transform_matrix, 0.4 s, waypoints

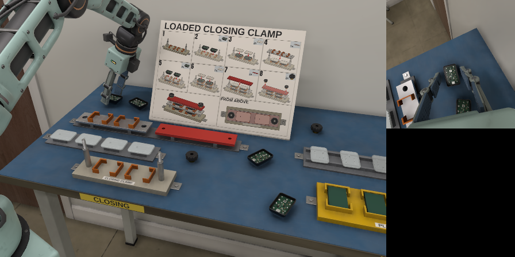R 613 359 34, -8 40 -91, 98 18 0, 58. Base. Camera -45 -455 549, 68 50 -54, 59 -81 0
matrix: -0.164 0.983 -0.076 0.613 0.898 0.181 0.402 0.359 0.409 -0.002 -0.913 0.034; gripper: 0.058
base: 0.000 0.000 0.000

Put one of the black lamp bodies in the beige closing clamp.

matrix: -0.166 0.984 -0.072 0.613 0.899 0.181 0.399 0.359 0.406 0.002 -0.914 0.030; gripper: 0.031
